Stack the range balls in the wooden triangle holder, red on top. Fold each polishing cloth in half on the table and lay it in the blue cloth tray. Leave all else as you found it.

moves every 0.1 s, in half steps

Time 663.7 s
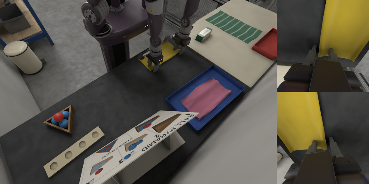C558 R526674398498600503561504421044e506551404 L572673435498600503439496579044e564548443

R490504509500500500489 L490504509498500499489
R487504513 L487502513
R490504511499500497489 L487502513500500500483
R490502511 L490502509
R493502508500500500490 L493502508500500500490
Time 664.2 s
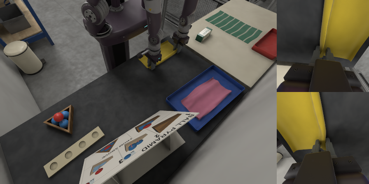C558 R524674400498600502561503421021e505550406 L571673437499600503439497579022e563548444

R490504509 L490502509500500500490
R493504508500500500494 L493502508498500499494
R492502510500500500494 L492502510500500500494
R493502508500500500495 L492502510
R494502506500500500495
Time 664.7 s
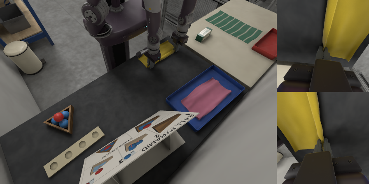C558 R523674402498600502561503421010e505550407 L570673438499600502439498579005e562547445

R494502504500500500495
hold
hold
R498486499 L497486503
R499466496 L501468498
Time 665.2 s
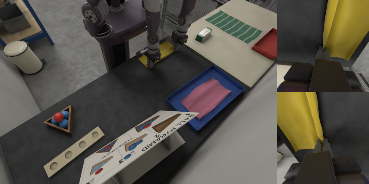C558 R523673402498600502561503421010e505549407 L569672439499600503439497579003e562546446

R506438489499500497500 L506440489498500499495
R510418484 L510418484
R511408480498500499500 L511410479498498499500
R515408474498500499500 L516412472
R525416458496500499500 L527418456496500499500
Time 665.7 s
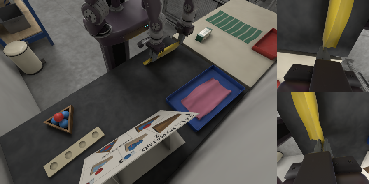C558 R526652397500600501561501421010e493535409 L572652434500600501438499579003e553532454

R536428443495500496500 L539428441
R548444427495500496500 L548444427494500498500
R553458417493500496500 L556458415493500496500
R557468412493502496500 L560468410493502496500
R557472412493502496500 L560472410493502496500
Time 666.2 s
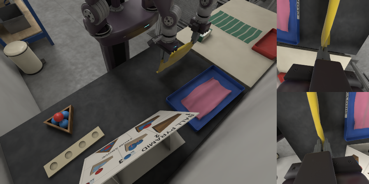C558 R539638378503600497561496421010e492533403 L586638414502600497439504579003e553530452

R559474412491502495500 L560474409492502493500
R559476412489500494500 L560476410492500493500
R557484412490502492500 L559484412490500492500
R556498415489502490500 L559498414487502489500
R551520424483502488500 L554518421483502488500
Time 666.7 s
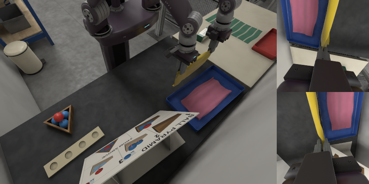C558 R555634354508599490559487421010e500542393 L602634390508599490440513579003e561539441

R548538434482502485500 L552534429482502485500
R543548443482502485500 L546544439482502485500
R539552446485502489500 L540550444483502488500
R536552451488500492500 L536552449486500491500
R533552452490500492500 L535552453490500492500
